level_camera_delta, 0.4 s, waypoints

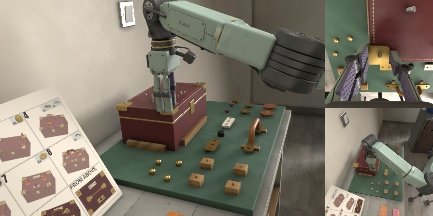R -5 262 768, 0 100 0, 45 0 89, 38. Camera 1223, -3 34 94, 100 8 0

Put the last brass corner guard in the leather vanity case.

R500500500500500500510
